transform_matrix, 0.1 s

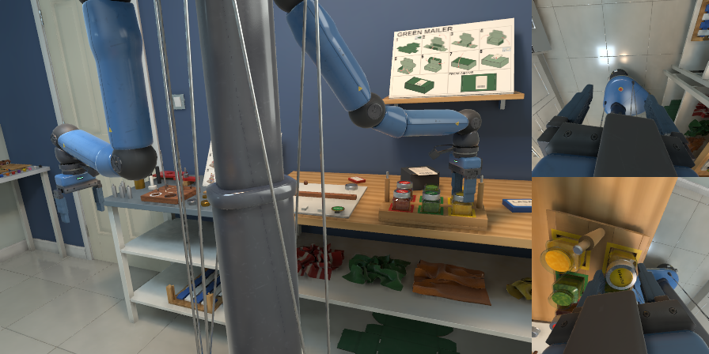R -9 -711 897, -1 0 -100, -93 36 1, 60. L 345 375 946, 0 0 -100, 52 -86 0, 94. Base. Camera -803 215 1284, 91 -33 -26, -36 -93 -7
right matrix: -0.363 -0.932 -0.014 -0.009 -0.932 0.363 -0.003 -0.711 0.008 0.012 -1.000 0.897; gripper: 0.060
left matrix: 0.857 0.515 0.000 0.345 0.515 -0.857 -0.001 0.375 0.000 0.001 -1.000 0.946; gripper: 0.094
base: 0.000 0.000 0.000

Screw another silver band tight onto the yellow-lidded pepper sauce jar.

right matrix: -0.365 -0.931 -0.015 -0.009 -0.931 0.365 -0.002 -0.711 0.007 0.013 -1.000 0.896; gripper: 0.043
left matrix: 0.857 0.515 0.000 0.345 0.515 -0.857 -0.001 0.375 0.000 0.001 -1.000 0.945
